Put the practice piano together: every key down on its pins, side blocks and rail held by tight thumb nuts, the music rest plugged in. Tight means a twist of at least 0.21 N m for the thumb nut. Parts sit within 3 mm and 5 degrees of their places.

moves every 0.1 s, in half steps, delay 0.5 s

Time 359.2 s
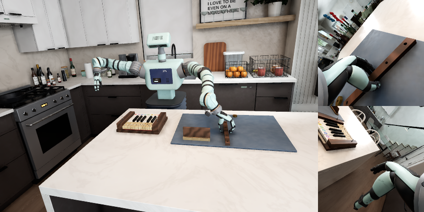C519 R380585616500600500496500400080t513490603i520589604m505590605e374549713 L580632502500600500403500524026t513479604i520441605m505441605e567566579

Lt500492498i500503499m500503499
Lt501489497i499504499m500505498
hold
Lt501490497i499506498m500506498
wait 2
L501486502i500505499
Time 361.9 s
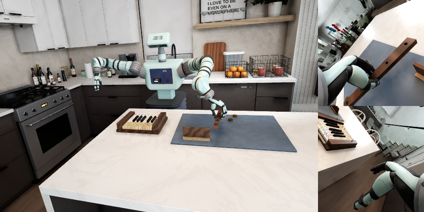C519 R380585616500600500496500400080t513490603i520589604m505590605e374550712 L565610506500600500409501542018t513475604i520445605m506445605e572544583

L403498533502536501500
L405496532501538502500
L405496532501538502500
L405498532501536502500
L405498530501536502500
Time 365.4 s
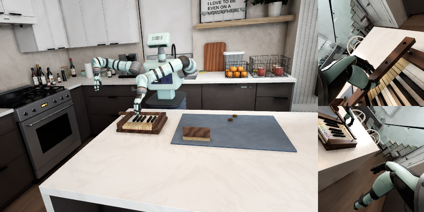C519 R380585616500600500496500400080t513490603i520589604m505590605e374549712 L459610539503600500528499596018t514476604i520446605m506446605e533546584

hold
L503498503
L501498504499500498500
L501498504
hold
L503500503t500489498i499505499
L504504501
L504506501
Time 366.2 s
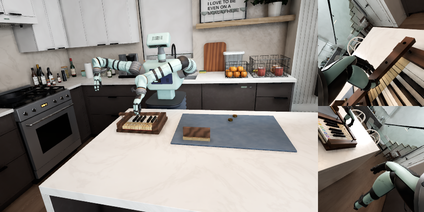C519 R380585616500600500496500400080t513490603i520589604m505590605e374549712 L459611539505600499529500596018t514476604i520446605m506446605e533546584

L502504501
hold
L503498503
L503498503
Le492498502
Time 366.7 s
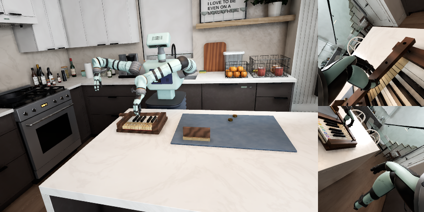C519 R380585616500600500496500400080t513490603i520589604m505590605e374549712 L459612539506600498529500596018t514476605i520445605m506446605e532547584

hold
hold
hold
L502496501503500503500
L502498499506500505500
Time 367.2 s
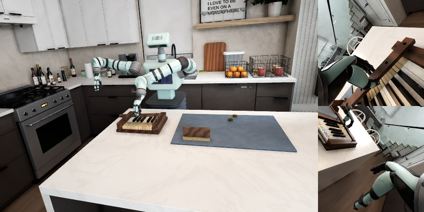C519 R380585616500600500496500400080t513490603i520589604m505590605e374549712 L459613539506600499529500596018t514476605i520445605m506445605e532546584

L502500499
L504502501501500504500
L504502501502500506500
L505502503
L503500503501500502500
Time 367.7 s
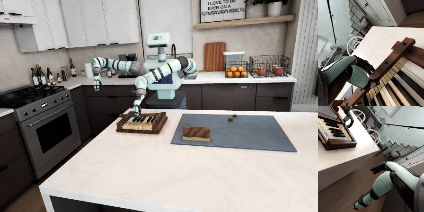C519 R380585616500600500496500400080t513490603i520589604m505590605e374549712 L459613539505600500529499596018t514476605i520445605m506445605e532547584

L502498501
hold
hold
hold
L502500501501500502500
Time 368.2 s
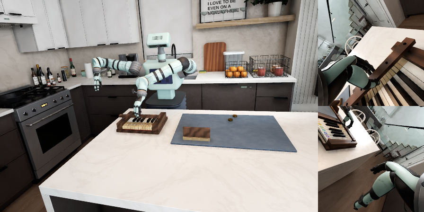C519 R380585616500600500496500400080t513490603i520589604m505590605e374549712 L459614539502600502529498596018t514476605i520445605m506445605e534548584

L505504503
L505506503
L502506501
L502506501
L502504501
L502502501
hold
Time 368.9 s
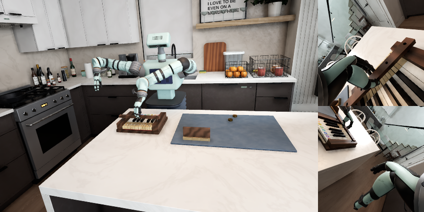C519 R380585616500600500496500400080t513490603i520589604m505590605e374549712 L459615539501600502529498596018t514476605i520445605m506445605e534548583

hold
hold
Lt499489497m499504499
hold
hold
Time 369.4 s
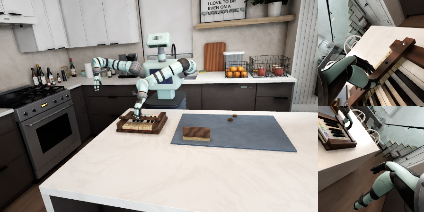C519 R380585616500600500496500400080t513490603i520589604m505590605e374549712 L459617539501600502529498596018t514476605i520445605m506445605e534549583

L503500503
L503504503
L502506501
L504506501
L502502501499500502500
L502498501
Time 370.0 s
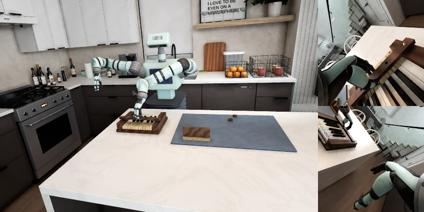C519 R380585616500600500496500400080t513490603i520589604m505590605e374549712 L459617539501600502529498596018t513475605i520445605m505445605e534550583

L504496501500500500500
hold
hold
Lt500492498i500504499m500503499
Lt500497500i500501500m500501500
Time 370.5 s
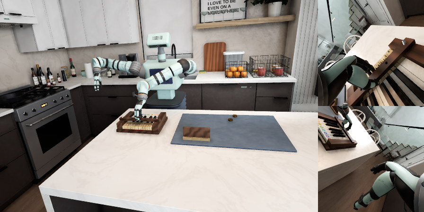C519 R380585616500600500496500400080t513490603i520589604m505590605e374549712 L459619539500600502529498596018t513475605i520445605m505445605e534551583

Lt500501500i500499500m500499500
Lt500501500i500499500
Lt500502500i500498500m500498500
Lt500502500i500497500m500497500
Lt500505500i500495500m500495500
Li500497500m500497500
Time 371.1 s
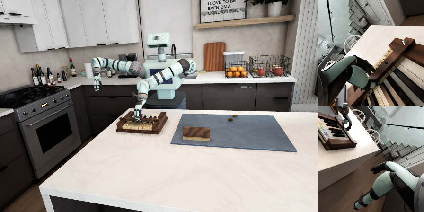C519 R380585616500600500496500400080t513490603i520589604m505590605e374549712 L459619539500600502529498596020t513476605i520444606m505445606e534551583

Lt500503500i500499500
hold
hold
L503498503
hold
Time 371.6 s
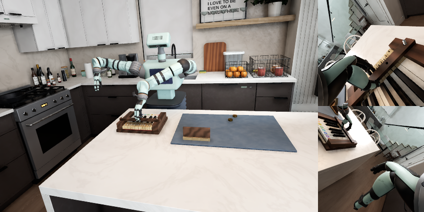C519 R380585616500600500496500400080t513490603i520589604m505590605e374549712 L459619539500600502529498596029t513481605i520440605m505440606e534551583

hold
L502496501
L502494501t500501500i500499500m500499500
L502478501t500503500i500497500m500497500
L507460502
L528450502500496500500
L555452502500494500500
L580468503500492500500
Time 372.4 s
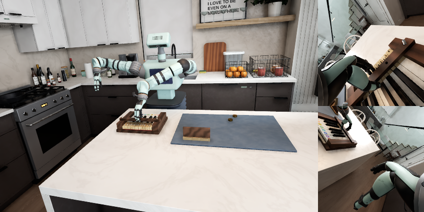C519 R380585616500600500496500400080t513490603i520589604m505590605e374549712 L459619539500600502529498596029t513482605i520440605m505440606e534550583

L601486503500490500500e577468500
L607494504500490500500
L607498504502490499500
L607498504502488499500
L607498504501488498500
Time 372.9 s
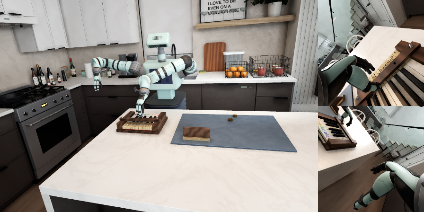C519 R380585616500600500496500400080t513490603i520589604m505590605e374549712 L467609539500600502526498597035t513485605i520437605m505437606e544542583

L609498503501490498500
L609498503499490498500
L607498504500488500500
L607500504502488499500e575498534
L609500503501488498500e572502537
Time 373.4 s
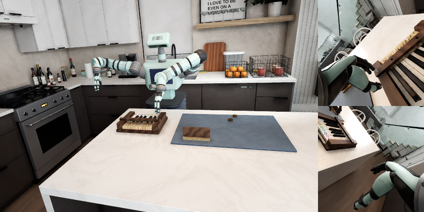C519 R380585616500600500496500400080t513490603i520589604m505590605e374550712 L495609539499600501516499599035t513485605i520437605m505437606e568537585

L607498504499488498500e573504543
L606498504500490500500
L606498504500490500500
L606498504499490498500
L605498502499488498500
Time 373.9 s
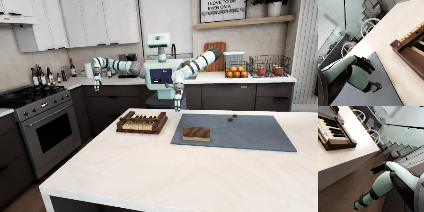C519 R380585616500600500496500400080t513490603i520589604m505590605e374549712 L524609540500600501506499600035t513485605i520437605m505437606e591537594

L605498502500488500500
L606498504500490500500
L606500504499490498500
L605502502499488498500
L601512503500488500500
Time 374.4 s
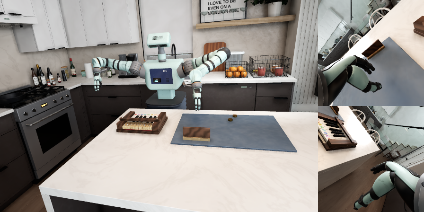C519 R380585616500600500496500400080t513490603i520589604m505590605e374549712 L553609540500600500496500600035t513485605i520437605m505437606e610541609

L597524503500490500500
L580538503499492498500
L561548503499494498500
L534546502
L513536502
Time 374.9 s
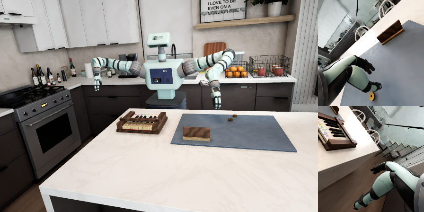C519 R381585616500600500496500400080t513490603i520589604m505590605e374549712 L582610541500600500486500599035t513485605i520437605m505437606e621545624

L503520503
hold
hold
hold
hold
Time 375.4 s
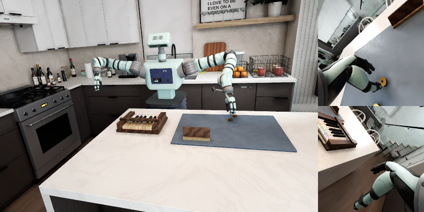C519 R381585616500600500496500400080t513490603i520589604m505590605e374549712 L598621541500600500481500598035t513485605i520437605m505437606e622547625

hold
hold
hold
L498496501
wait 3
L501510504500498500500
L503522503
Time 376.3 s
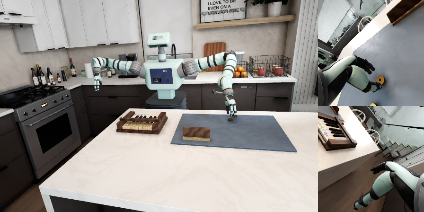C519 R381585616500600500496500400080t513490603i520589604m505590605e374549712 L598623541500600500480500598035t513485605i520437605m505437606e622547625

L502528501
L502528501
L501524502
L501518502
L499510504
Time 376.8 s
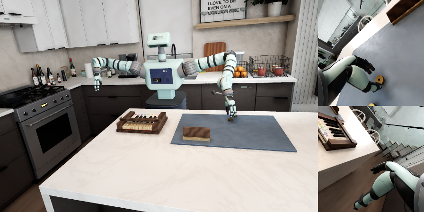C519 R380585616500600500496500400080t513490603i520589604m505590605e374549712 L598626541500600500480500598035t513485605i520437605m505437606e621547624

hold
hold
hold
Lt500492500i500506500m500506500
hold
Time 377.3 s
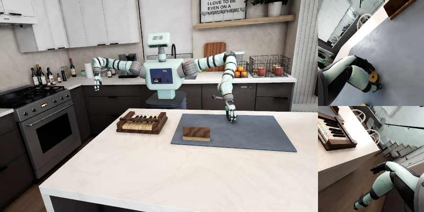C519 R381585616500600500496500400080t513490603i520589604m505590605e374549712 L598632541500600500480500598035t513485605i520437605m505437606e620548621

Lt500492500i500506500m500506500
Lt500494500i500506500m500506500
Lt500499499i500506500m500501499
Lt500494498i500502499m500503498
Lt501490497i499503499m500504498
Lt501487497
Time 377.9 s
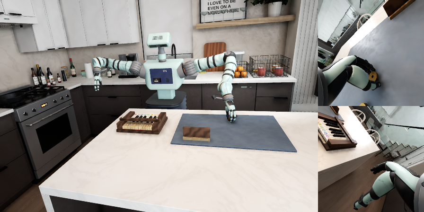C519 R381585616500600500496500400080t513490603i520589604m505590605e374549712 L598632541500600500480500598024t513479605i520442606m505442606e620548621

Lt501490498
L501496502i499504499
hold
hold
L501486502i499505498m500505498
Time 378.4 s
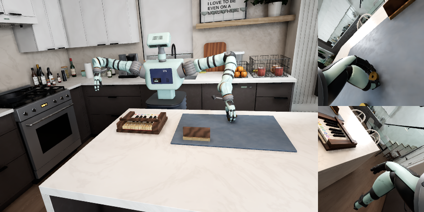C519 R381585616500600500496500400080t513490603i520589604m505590605e374549712 L598632541500600500480500598021t513477605i520444606m505443605e620548621

L501476502
L501466502t501490497
L499460502
L501462502t501489497
L500470500i500505499
L500482500
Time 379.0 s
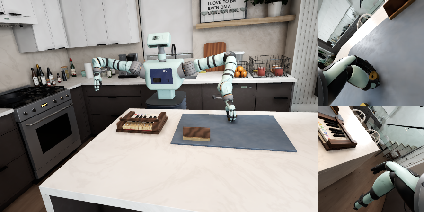C519 R381585616500600500496500400080t513490603i520589604m505590605e374549712 L599631541500600500480500598021t513477605i520443605m505443605e621548622

L501490502
Li499506499
Lm500505499
Lt501488497
hold
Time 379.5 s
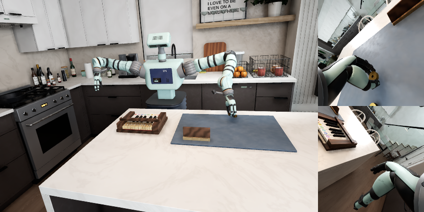C519 R381585616500600500496500400080t513490603i520589604m505590605e374549712 L598622541500600500480500598021t513477604i520443605m505443605e622547625

L499494502
L494482502500502500500
L485466500500508500500
L466454500500516500500
L448452499500526500500
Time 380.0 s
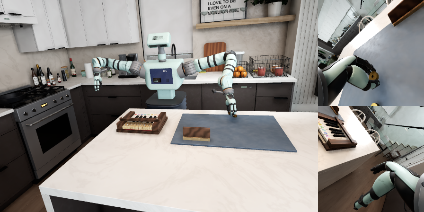C519 R381585616500600500496500400080t513490603i520589604m505590605e374549712 L599622541500600500480500598021t513477604i520444605m505443606e622547625

L425456495500538500500
L407464494500548500500
L396476493500554500500
L393488492500554500500
L391494493501554502500
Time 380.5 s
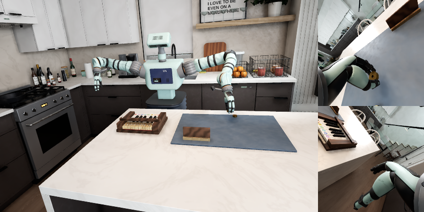C519 R381584616500600500496500400080t513490603i520589604m505590605e374549712 L593615541500600500489500599021t513476604i520443606m505443606e622546626

L392496494501556502500e463494444
L394498494500556500500e455494440
L391498493500556500500
L391498493501556502500
L394498494501554502500
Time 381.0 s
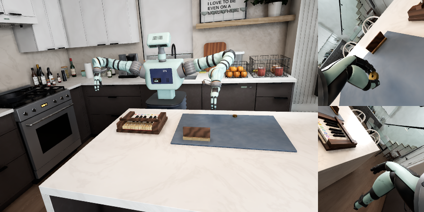C519 R380585616500600500496500400080t513490603i520589604m505590605e374549712 L566609538501600500535499594021t513476604i520443606m505443606e616545615

L394498494500554500500
L394496494500554500500
L394496494501554502500
L394498494501554502500e406532442
L396498493500554500500e398532451
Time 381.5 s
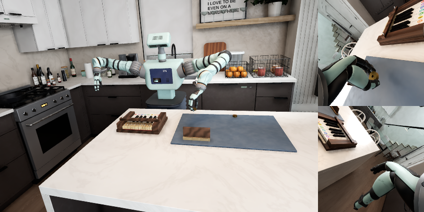C519 R380585616500600500496500400080t513490603i520589604m505590605e374549712 L537609536501600501578499563021t513476604i520443606m505443606e602546599

L400496494498552501500e394540458
L413496496498544501500e399548467
L430498498500536500500e406548480
L453506497500526500500e424542489
L473512500498514501500e453534495
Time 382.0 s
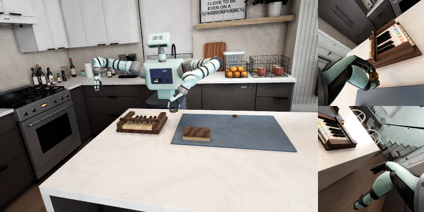C519 R380585616500600500496500400080t513490603i520589604m505590605e374549712 L507609534502600501599498516021t513476604i520443606m505443606e579554583

L488508501498506501500
hold
hold
hold
hold
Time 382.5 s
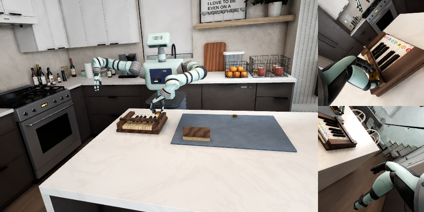C519 R380585616500600500496500400080t513490603i520589604m505590605e374549713 L487610532502600501598498481021t513476604i520443606m505443606e557565578

hold
hold
L505496503t501490498i499507498m500506498
hold
hold
hold
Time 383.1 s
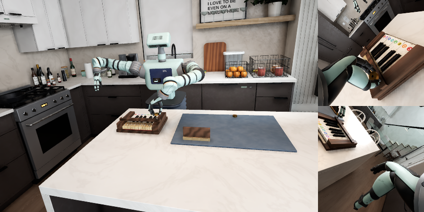C519 R380585616500600500496500400080t513490603i520589604m505590605e374549713 L486611532502600501598498480021t513476604i520443606m505443606e557566578

L506504500499500502500t501488497
L510508499499500504500
L508506500
hold
hold
hold
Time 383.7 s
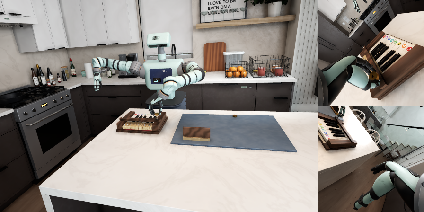C519 R380585616500600500496500400080t513490603i520589604m505590605e374549713 L487611532502600500598498480021t513477605i520444605m505444605e557566578

hold
L501496502
hold
L501500504
L501502504
L502504501
L502504501
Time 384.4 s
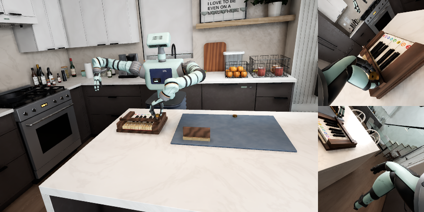C519 R380585616500600500496500400080t513490603i520589604m505590605e374549713 L487612532500600500598500480021t513477605i520444605m505443605e558567578

hold
hold
hold
hold
hold
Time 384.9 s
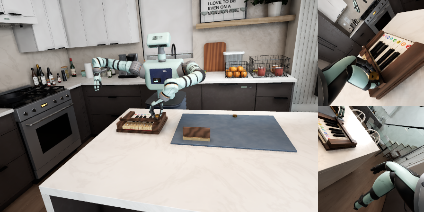C519 R380585616500600500496500400080t513490603i520589604m505590605e374549713 L487613532500600500598500480021t513477605i520444605m505444605e558568578

L503492503
L503484503
L502486501
hold
hold
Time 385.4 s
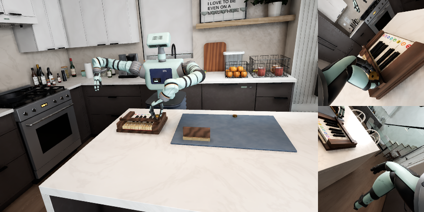C519 R380585616500600500496500400080t513490603i520589604m505590605e374549712 L487613532500600500598500480021t513477605i520444605m505444605e558568578

hold
L501498502
L501500502
hold
hold
hold
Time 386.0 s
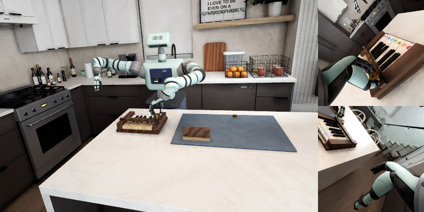C519 R380585616500600500496500400080t513490603i520589604m505590605e374549713 L487612532500600500598500480021t513477605i520444605m505444605e558567578

hold
hold
L503502503
L503506503
L503506503
L503504503
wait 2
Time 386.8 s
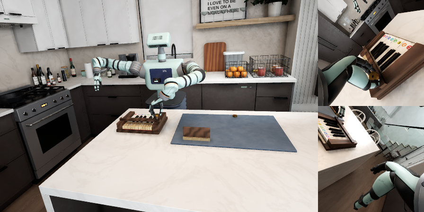C519 R380585616500600500496500400080t513490603i520589604m505590605e374549713 L487612532500600500598500480021t513477605i520444605m505444605e558567578

hold
hold
hold
L503504503
L503506503
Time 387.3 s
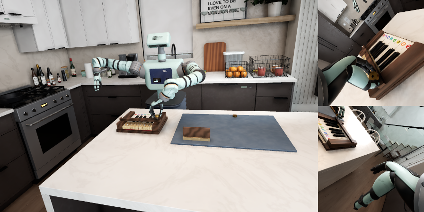C519 R380585616500600500496500400080t513490603i520589604m505590605e374549713 L487614532500600500598500480021t512477605i520444605m505444605e558568578

L502506501
L503506503
L503504503
L503502503
hold
L505500503500504500500
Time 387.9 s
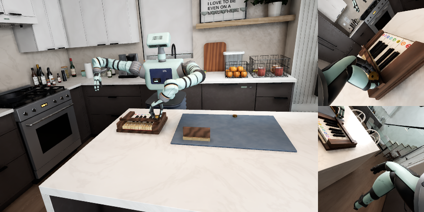C519 R380585616500600500496500400080t513490603i520589604m505590605e374549713 L487615532500600500598500480021t512477605i520444605m505443605e558569578

L503500503500520500500
L503500503500532500500t504488497m500505498e452520502
L504500505500524500500
L504500505
hold
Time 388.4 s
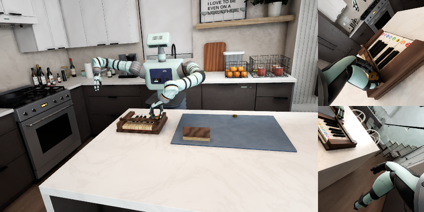C519 R380585616500600500496500400080t513490603i520589604m505590605e374549713 L487616532500600500598500479021t511477605i520444605m505443605e557569578

hold
Lt501494499i499503500m500502500
Lt500501500i500501500m500501500
Li500499500m500499500
Lt500502500i500498500m500498500
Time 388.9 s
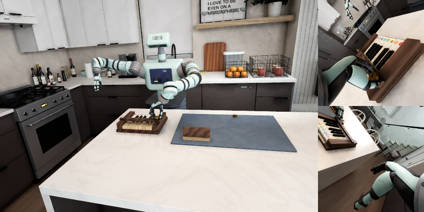C519 R380585616500600500496500400080t513490603i520589604m505590605e374549713 L487616532500600500593500464021t513477605i520444605m505444605e551572578

Lt501502500i500497500m500498500
Lt501502500i500497500m500497500
Lt501505500i500496500m501495500
hold
Lm501498500
Li500499500
Li500499500m500501500
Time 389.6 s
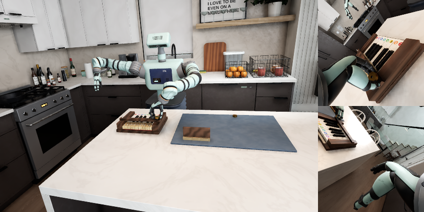C519 R380585616500600500496500400080t513490603i520589604m505590605e374549713 L487616532500600500593500464026t512480605i520442605m504441606e552572578

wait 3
L502480501
L509462502500498500500e500496500
L533460507500486500500
L560468513500472500500
L587482518500460500500m500499500
